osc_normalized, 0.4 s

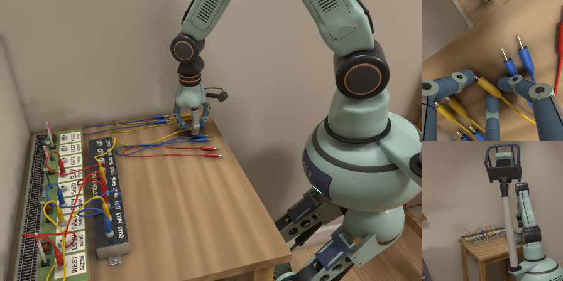R 327 -196 14, -3 -3 -100, 88 47 -4, 29, tips 0 -35 147, 13 9 146, -14 8 146. Base. Camera 557 744 612, -24 -80 -55, -96 29 0

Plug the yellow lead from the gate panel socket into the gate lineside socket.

[0.010, -0.005, 0.015, -0.131, 0.293, -0.071, 0.56, 0.000, 0.000, 0.000, -0.007, -0.007, -0.003, 0.000, 0.000, 0.000, 0.000, 0.000, 0.000]
